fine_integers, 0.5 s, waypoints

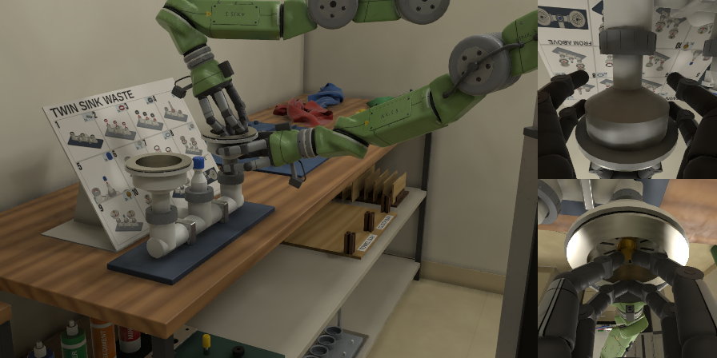R 503 -332 194, -37 27 -89, -59 -81 0, 6, tips 18 -10 146, 18 12 146, -18 6 146, -18 -5 146. L 505 -334 145, 80 -56 -21, 58 82 0, 82, tips 18 49 147, 18 -49 147, -18 -51 146, -18 52 146. Base. Camera 836 884 492, -30 -90 -31, -95 32 0
50293,-33219,19446,-27714,9096,6804,612,1785,-976,14575,1842,1236,14608,-1842,587,14572,-1842,-540,14578,50533,-33439,14477,5470,17156,-4406,8228,1842,4932,14666,1842,-4895,14684,-1842,-5146,14633,-1842,5192,14647,0,0,0

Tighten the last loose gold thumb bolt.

51517,-32689,19239,-17179,21230,4288,0,1845,201,14014,1842,-743,13663,-1842,-1286,13611,-1842,1329,13612,50480,-33462,14481,5474,17143,-4387,8266,1842,4940,14662,1842,-4883,14610,-1842,-950,13971,-1842,965,13935,3,2,-2
